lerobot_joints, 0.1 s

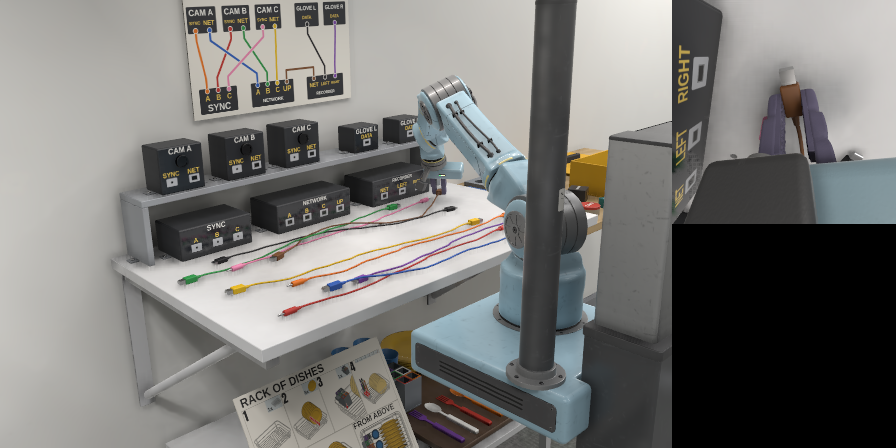R joints 18 61 -26 62 4 45 9, 676 -400 891, 21 -36 -91, -86 -52 1, 15. Torso joints 505. Base. Camera -605 1013 1401, 74 -60 -30, -64 -77 -4
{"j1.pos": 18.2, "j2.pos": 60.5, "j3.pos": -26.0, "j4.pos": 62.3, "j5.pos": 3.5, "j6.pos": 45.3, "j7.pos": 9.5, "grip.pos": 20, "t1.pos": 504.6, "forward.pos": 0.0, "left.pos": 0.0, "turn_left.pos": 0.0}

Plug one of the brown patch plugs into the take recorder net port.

{"j1.pos": 19.3, "j2.pos": 58.1, "j3.pos": -20.8, "j4.pos": 65.7, "j5.pos": 3.4, "j6.pos": 41.2, "j7.pos": 1.8, "grip.pos": 0, "t1.pos": 504.7, "forward.pos": 0.0, "left.pos": 0.0, "turn_left.pos": 0.0}
